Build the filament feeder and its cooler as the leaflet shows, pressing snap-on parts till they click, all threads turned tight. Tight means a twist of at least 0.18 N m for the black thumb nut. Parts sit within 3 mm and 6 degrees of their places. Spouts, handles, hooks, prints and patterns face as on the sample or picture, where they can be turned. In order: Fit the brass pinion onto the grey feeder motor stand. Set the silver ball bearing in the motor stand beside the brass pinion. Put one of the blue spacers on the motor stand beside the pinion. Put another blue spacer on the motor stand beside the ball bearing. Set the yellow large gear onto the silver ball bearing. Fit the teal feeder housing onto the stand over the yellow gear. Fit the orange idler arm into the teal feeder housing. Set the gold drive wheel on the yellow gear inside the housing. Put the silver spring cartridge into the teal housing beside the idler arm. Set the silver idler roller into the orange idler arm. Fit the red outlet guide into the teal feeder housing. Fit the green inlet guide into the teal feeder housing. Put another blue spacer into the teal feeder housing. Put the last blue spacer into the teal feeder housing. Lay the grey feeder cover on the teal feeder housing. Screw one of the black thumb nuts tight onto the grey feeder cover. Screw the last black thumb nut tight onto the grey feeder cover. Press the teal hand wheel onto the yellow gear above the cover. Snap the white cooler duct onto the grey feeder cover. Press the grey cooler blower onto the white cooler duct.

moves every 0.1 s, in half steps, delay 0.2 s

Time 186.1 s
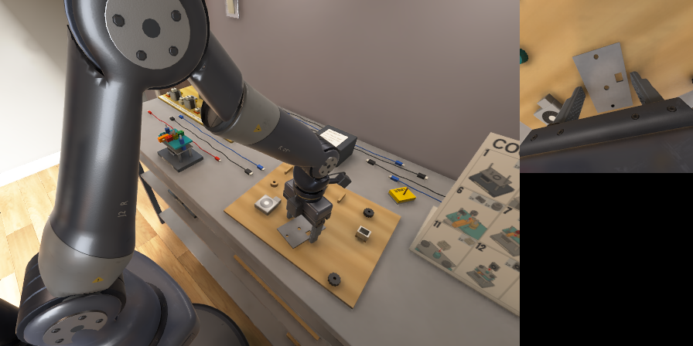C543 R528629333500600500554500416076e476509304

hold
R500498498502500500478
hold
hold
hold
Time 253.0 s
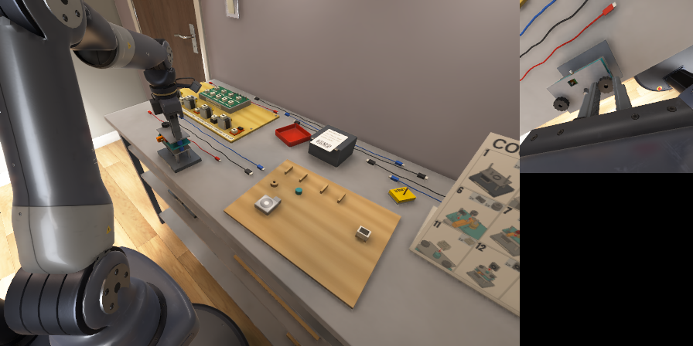C543 R439602402500600500540500408023e437507325

R503502496498604500500
R503502494498604500500
R503502494498604500500
R503502494498604502500
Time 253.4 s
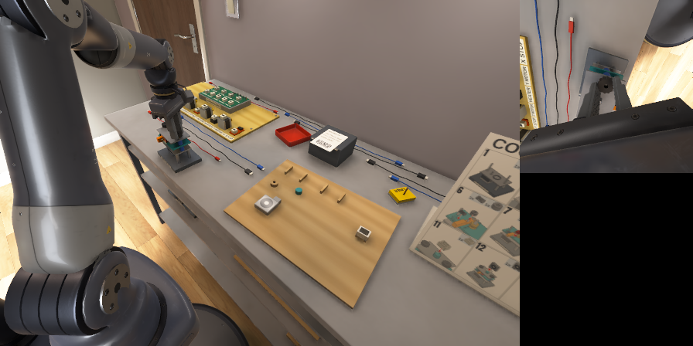C543 R439602402499600500464500407023e437507325

R501502494498604502500
R501502494498596502510
R501502494498560502508
R501500496500522500500
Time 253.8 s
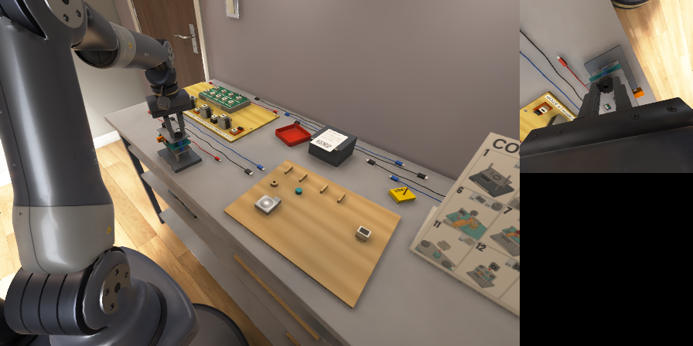C543 R439602402499600501409500459023e437507325

hold
R500498498500492500500
R502498498500452500500
R502498498500412500500
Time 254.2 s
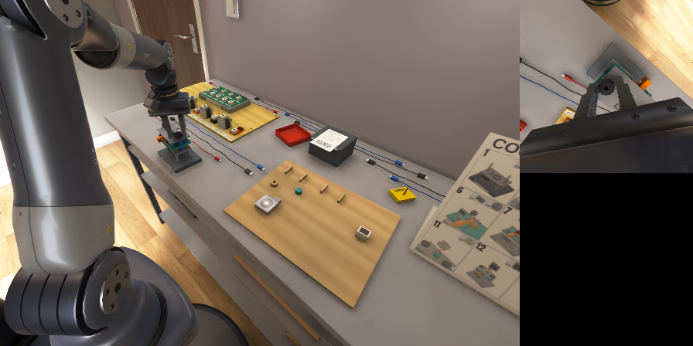C543 R439603402499600500401499486031e437507325

R500498498500396500500
R500500498500392500500
R500498498502390500500
R500498498502392500500
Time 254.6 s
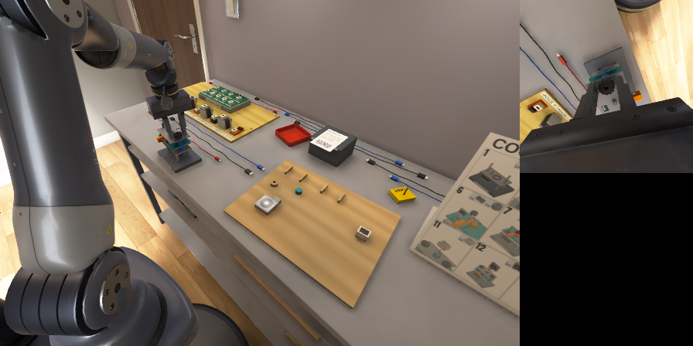C543 R439603402499600500423499436031e437507325

R500498498500392500500
R500498498500392500500
R502498498500390500500
R503498496500392500500
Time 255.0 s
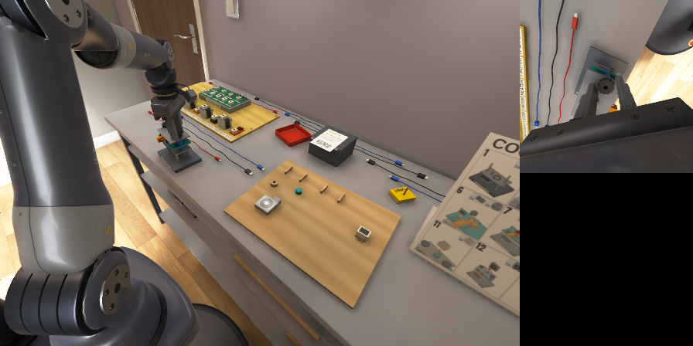C543 R439603402499600500495500400031e437507325

R500500498502392500500
R500498498502392500500
R500498498500392498500
R500498498500390498500
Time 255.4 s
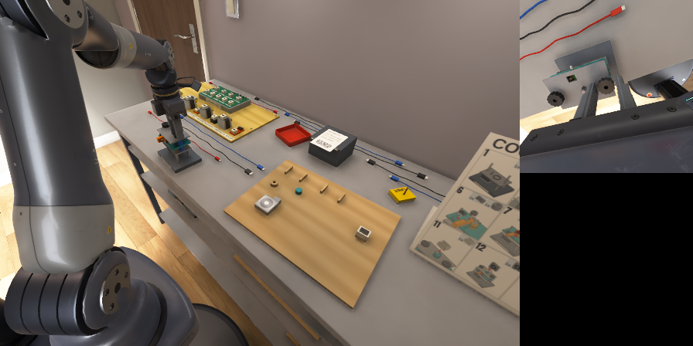C543 R439603402499600500571500429031e437507325

R500500498500390500500
R502498498500390500500
R502498498500390500500
R501498496500392500500
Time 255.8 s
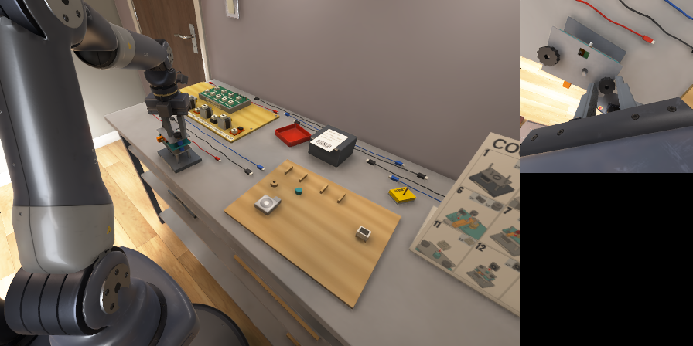C543 R439603402500600500600500504031e437507325

R501498496502392500500
R500498498502390500500
R500498498500392500500
R500500498500392500500
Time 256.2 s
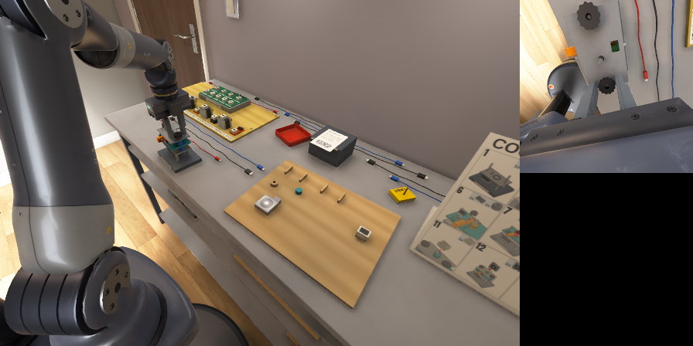C543 R439602402500600500564500576031e437507325

R502500498500392500500
R502498498502392498500
R500498498502392498500
R500498498500390500500
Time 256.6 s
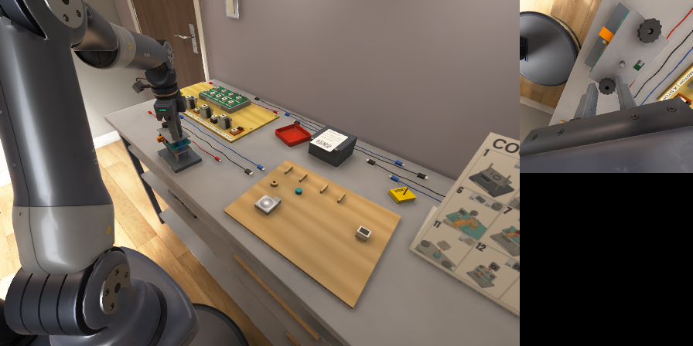C543 R439603402499600500488500599031e437507325

R500498498500392500500
R500498498500400500500
R500498498500436500500
R500500498502476500500
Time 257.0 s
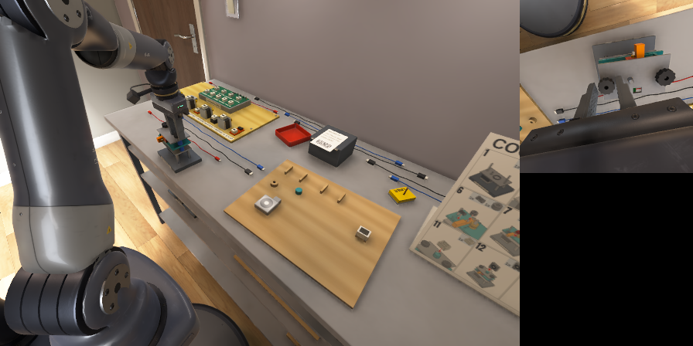C543 R439602402499600500419499559031e437507325

hold
R502498498500502500488
R502498498
R500498498500500500500
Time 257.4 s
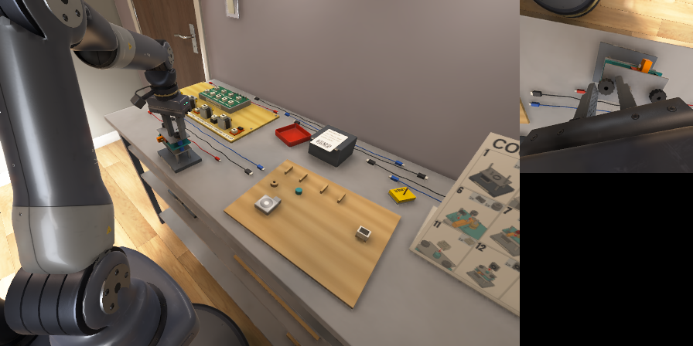C543 R439603402499600500405499533031e437507325

hold
hold
hold
R500498498500546500500
R500498498500592500500
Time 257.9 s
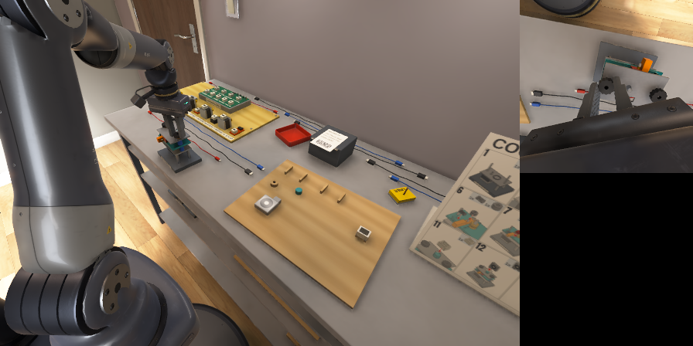C543 R440602402499600500406499533024e437507325

R500498498500608502500
R500498498500608502500
R500498498500610500500
R500498498500610500500
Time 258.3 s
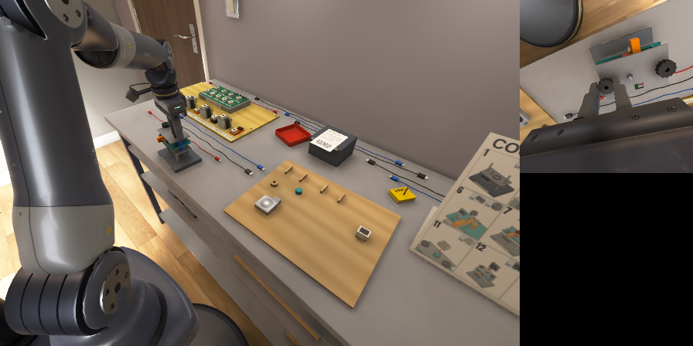C543 R440602402499600500445500583023e437507325

R500498498500608502500
R501498496500608502500
R501498496500610500500
R501498496500610500500
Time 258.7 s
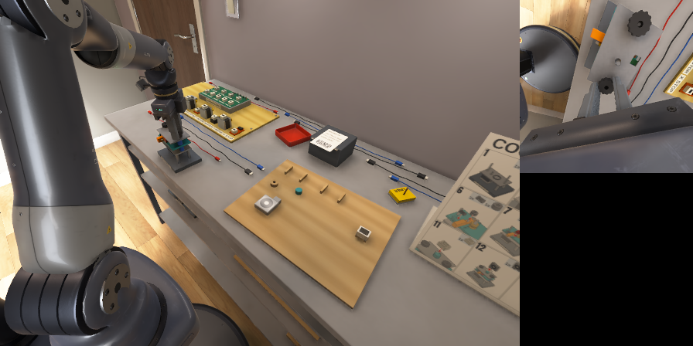C543 R439602402500600500524500597023e437507325

R501500496500608502500
R501500496500608502500
R501500496498608502500
R501500496498608502500
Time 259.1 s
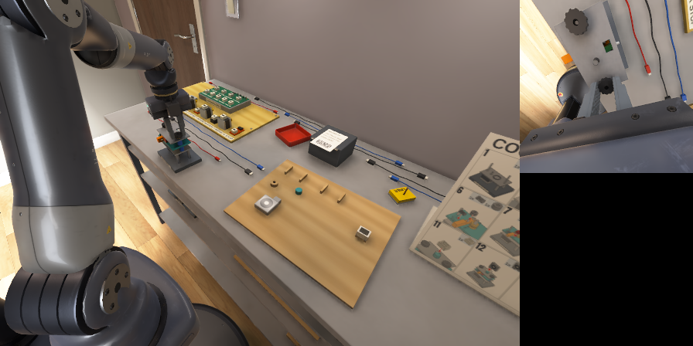C543 R440603402500600500588500547023e437507325

R501500496500608500500
R501500496500610500500
R501500496500608502500
R500500498500610502500
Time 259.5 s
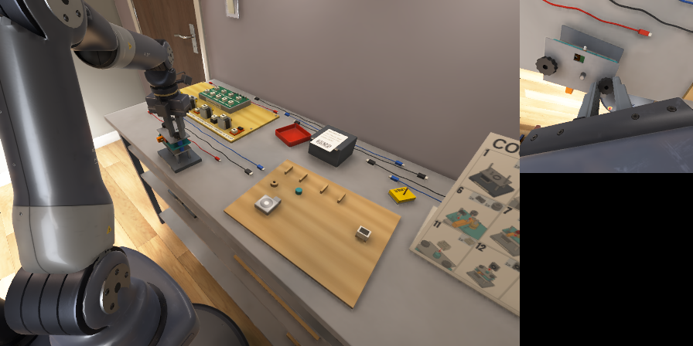C543 R440603402500600500595500468023e437507325

R500500498500610502500
R500500498500608502500
R500500498500608502500
R500500498500608500500
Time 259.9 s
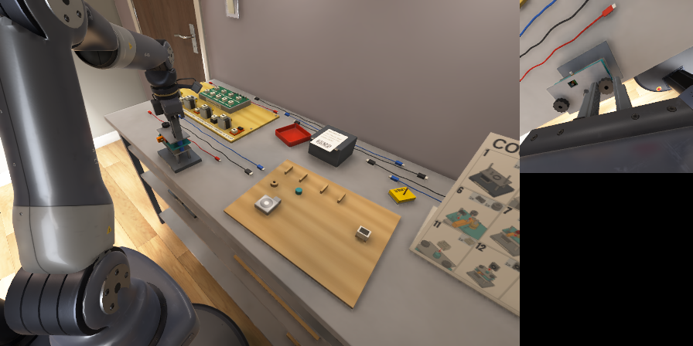C543 R440603402500600500540500408023e437507325

R500500498500608500500
R500500498500610502500
R500500498500610502500
R500500498500608500500
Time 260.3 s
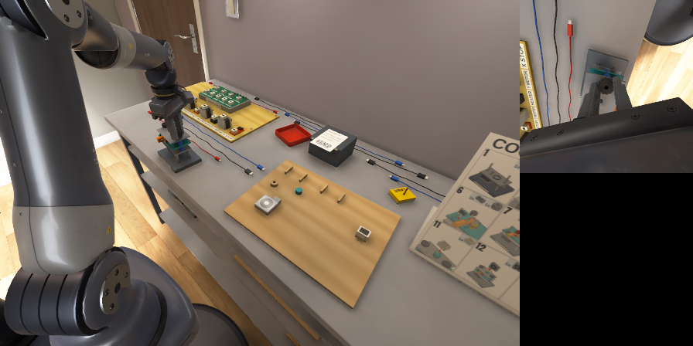C543 R440603402499600500459500409023e437507325

R500500498500608500500
R500500498500602500510
R500500498500562500507
R500500498500522500500
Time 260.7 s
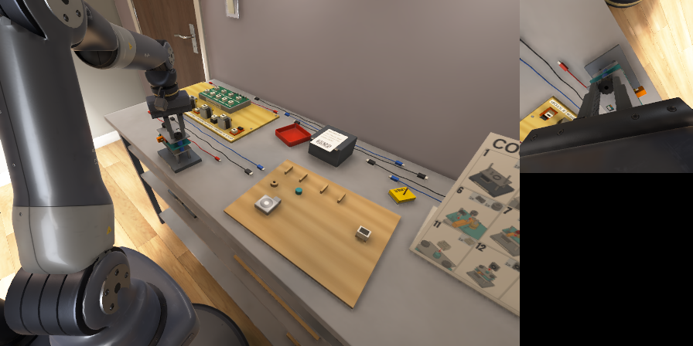C543 R440603402499600500406499467023e437507325

R500498498
R500498498500492500500
R500498498500452500500
R500498498500412500500
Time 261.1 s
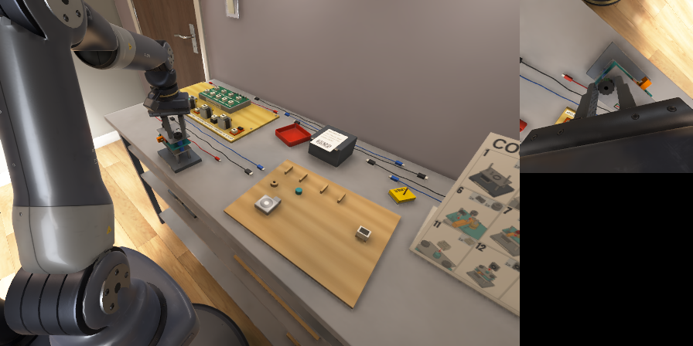C543 R439603402500600500401500485030e437507325

R502498498500394500500
R502498498500392500500
R500498498500392500500
R500498498500392500500
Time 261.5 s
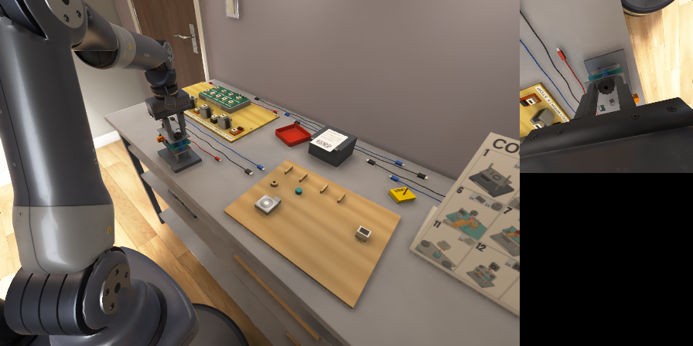C543 R439603402500600500431499428030e437507325

R500498498500392500500
R500498498502392500500
R500498498502390500500
R503498496500390500500
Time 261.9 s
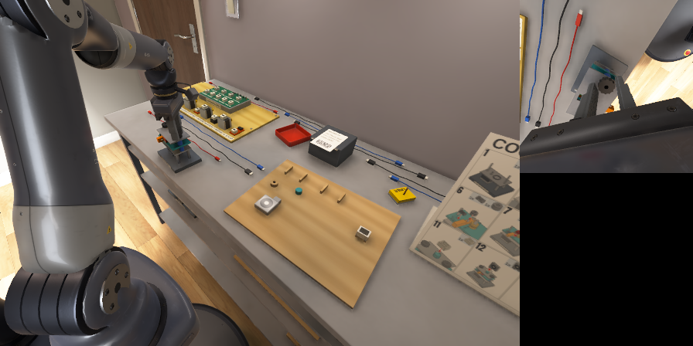C543 R439603402500600500505500400030e437507325

R502498498500392500500
R500500498500392500500
R500500498500392500500
R500498498500390500500
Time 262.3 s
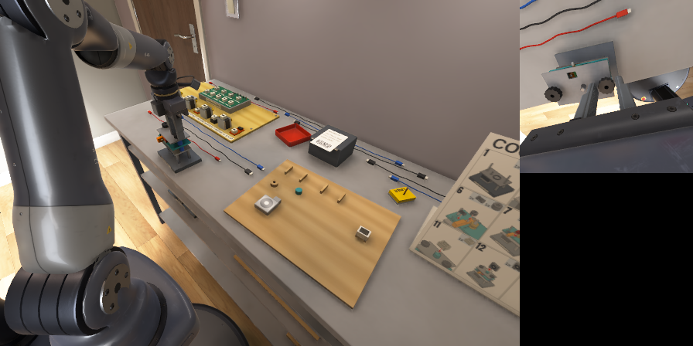C543 R439603402499600500577500437030e437507325

R502498498500392500500
R503498496502390500500
R500498498502390500500
R500498498500392498500
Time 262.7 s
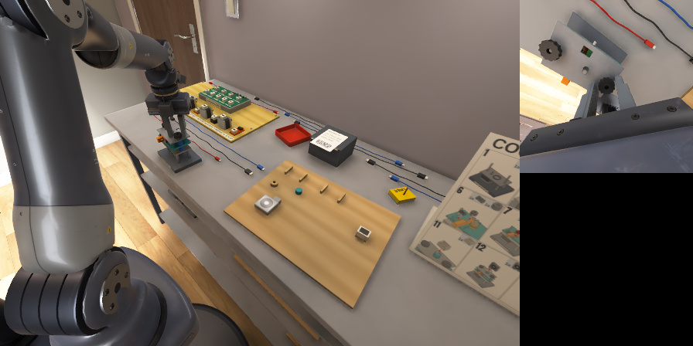C543 R440603402500600499599501514030e437507325

R500498498500392498500
R500498498500392500500
R500498498502390500500
R502500498502392500500
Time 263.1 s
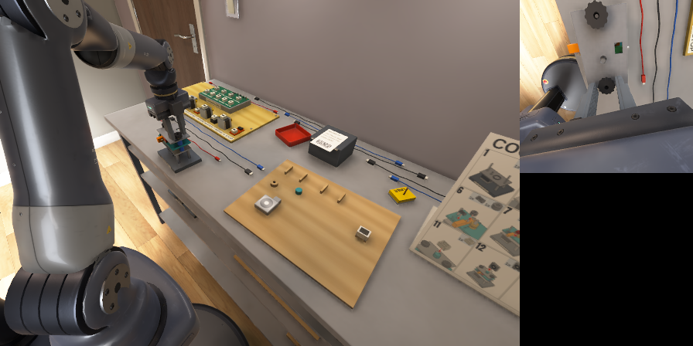C543 R439602402500600500556500583030e437507325

R503498496500392500500
R500498498500392500500
R500498498502392500500
R500498498502392498500
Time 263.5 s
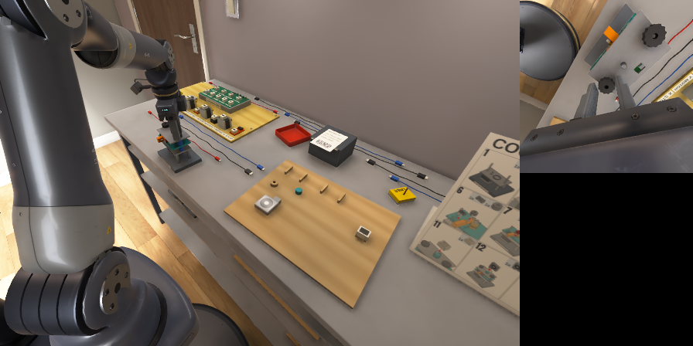C543 R440602402499600500478500597030e437507325

R500498498500390498500
R500498498500398500500
R500500498500438500500
R502498498500480500500
